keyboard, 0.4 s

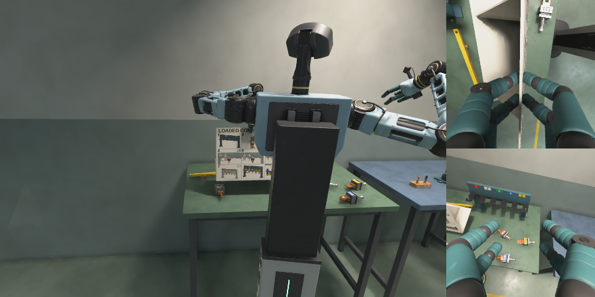R 794 105 1137, -14 55 82, 96 -14 25, 57, tips 19 -37 131, 19 37 131, -19 37 131, -19 -37 131. L 179 315 1294, 2 100 -8, 10 -8 -99, 0, tips 19 8 129, 19 -5 130, -19 -5 130, -19 8 131. Base. Camera 697, 1 31 95, 100 -3 0

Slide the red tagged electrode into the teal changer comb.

R> a3 f53 w38 k11 e10 j4 L> a96 s1 i2 q9 j1
